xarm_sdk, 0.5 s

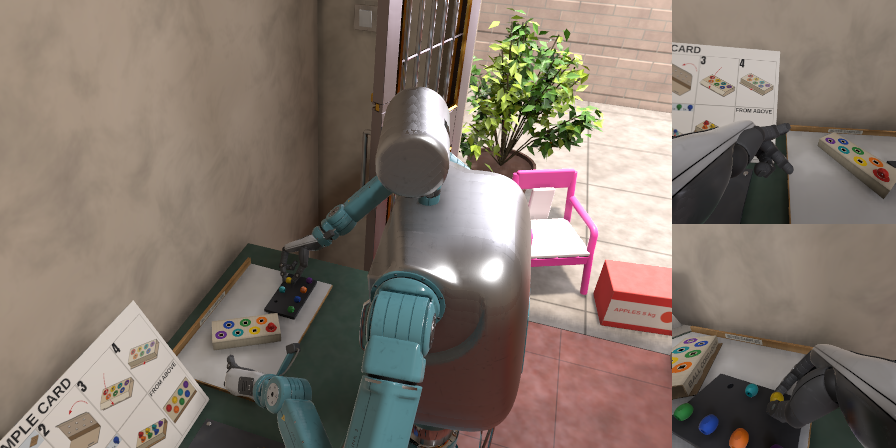R 452 -289 35, 5 64 -77, 100 -8 0, 3, tips 16 32 125, 16 57 126, 6 44 73. L 392 122 104, 17 -68 -71, -97 -24 0, 0, tips 52 -87 90, 16 -55 126, 6 -44 74. Base. Camera -14 894 1117, 22 -79 -58, -96 -28 1
right.set_servo_cartesian([452.0, -289.2, 35.0, 179.9, -39.9, 85.3])
right.set_gripper_position(29)
right.move_thumb(16.1, 32.4, 124.5)
right.move_index(16.2, 57.4, 125.6)
right.move_middle(6.1, 43.9, 73.2)
left.set_servo_cartesian([391.7, 122.1, 103.9, 179.9, -44.9, -76.0])
left.set_gripper_position(0)
left.move_thumb(51.6, -87.1, 90.3)
left.move_index(15.8, -55.4, 126.1)
left.move_middle(6.2, -43.7, 74.3)
base.move(0.0, 0.0, 0.0)

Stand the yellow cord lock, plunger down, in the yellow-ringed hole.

right.set_servo_cartesian([455.6, -250.7, 75.9, 183.9, -38.8, 73.0])
right.set_gripper_position(0)
right.move_thumb(15.9, 37.7, 122.4)
right.move_index(17.1, 51.3, 123.4)
right.move_middle(6.1, 44.1, 67.4)
left.set_servo_cartesian([391.7, 122.1, 104.1, 179.9, -44.9, -76.0])
left.move_thumb(30.6, -44.1, 79.3)
left.move_index(10.8, -52.3, 125.6)
left.move_middle(6.4, -43.7, 75.1)
